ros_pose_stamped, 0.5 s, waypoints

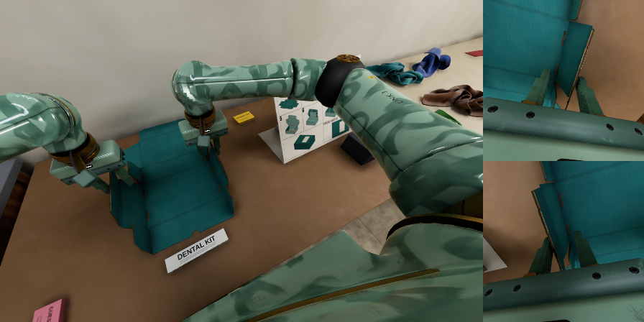R 497 -86 144, 0 -1 -100, 0 100 -1, 34. L 493 165 146, 0 0 -100, -2 100 0, 42. Base. Head -25 52. Camera 159 -32 526, 56 -26 -79, -42 -91 0
right_pose: {position: {x: 0.4968, y: -0.0858, z: 0.1442}, orientation: {x: 0.001, y: 1.000, z: -0.007, w: 0.002}}
right_gripper: {position: 0.0344}
left_pose: {position: {x: 0.4927, y: 0.1649, z: 0.1460}, orientation: {x: -0.009, y: 1.000, z: -0.002, w: 0.000}}
left_gripper: {position: 0.0425}
base: {forward: 0.0000, left: 0.0000, turn_left: 0.000}
head: {pan: -0.435, tilt: 0.908}

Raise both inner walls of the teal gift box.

right_pose: {position: {x: 0.4974, y: -0.0858, z: 0.1446}, orientation: {x: 0.003, y: 1.000, z: -0.006, w: 0.002}}
right_gripper: {position: 0.0504}
left_pose: {position: {x: 0.4929, y: 0.1654, z: 0.1459}, orientation: {x: -0.009, y: 1.000, z: -0.006, w: -0.002}}
left_gripper: {position: 0.0499}
base: {forward: 0.0000, left: -0.0001, turn_left: 0.000}
head: {pan: -0.433, tilt: 0.908}
